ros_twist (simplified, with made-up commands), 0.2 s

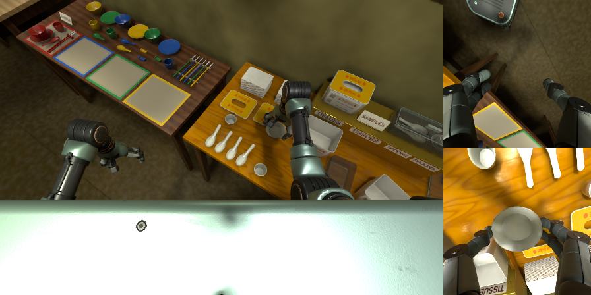R 516 -228 131, 0 1 -100, 75 67 0, 73, tips 0 -47 146, 12 44 147, -12 43 147. L 366 361 147, 0 1 -100, -32 95 1, 88, tips 0 53 146, 12 -52 146, -12 -52 147. Base. Head 0 65. Camera 114 2 834, 42 0 -91, 0 -100 0

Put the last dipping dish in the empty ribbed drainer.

right_twist: {linear: {x: 0.001, y: 0.008, z: 0.001}, angular: {x: 0.00, y: 0.00, z: 0.00}}
right_gripper: {position: 0.070}
right_thumb: {thumb_x: 0.000, thumb_y: 0.000, thumb_z: 0.000}
right_index: {index_x: 0.000, index_y: 0.000, index_z: 0.000}
right_middle: {middle_x: 0.000, middle_y: 0.000, middle_z: 0.000}
left_twist: {linear: {x: 0.002, y: 0.009, z: -0.004}, angular: {x: -0.01, y: 0.00, z: 0.00}}
left_gripper: {position: 0.088}
left_thumb: {thumb_x: 0.000, thumb_y: 0.000, thumb_z: 0.000}
left_index: {index_x: 0.000, index_y: 0.000, index_z: 0.000}
left_middle: {middle_x: 0.000, middle_y: 0.000, middle_z: 0.000}
cmd_vel: {linear: {x: -0.015, y: -0.045}, angular: {z: -0.08}}
head: {pan: 0.00, tilt: 0.00}
